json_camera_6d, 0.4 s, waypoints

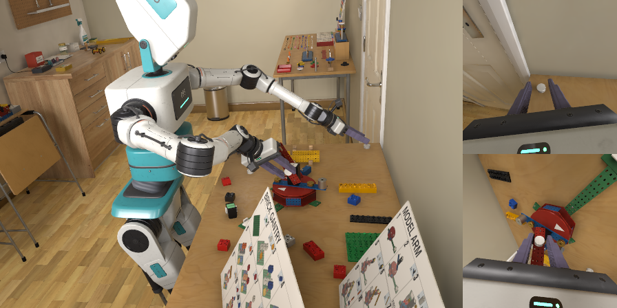R 190 62 1460, 68 44 59, -74 38 56, 36. L 559 -66 1808, 87 41 27, 9 42 -91, 44. Base. Camera 1607, -10 -90 -42
{"right": {"position": [0.190, 0.062, 1.460], "rotation": [-0.020, 0.812, -0.583, -0.737, 0.382, 0.558], "gripper": 0.036}, "left": {"position": [0.559, -0.066, 1.808], "rotation": [0.486, -0.812, -0.324, 0.090, 0.415, -0.905], "gripper": 0.044}, "base": [0.000, 0.000, 0.000]}

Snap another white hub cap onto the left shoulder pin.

{"right": {"position": [0.190, 0.062, 1.460], "rotation": [-0.020, 0.812, -0.583, -0.737, 0.382, 0.558], "gripper": 0.036}, "left": {"position": [0.575, -0.043, 1.819], "rotation": [0.486, -0.812, -0.324, 0.090, 0.415, -0.905], "gripper": 0.044}, "base": [0.000, 0.000, 0.000]}
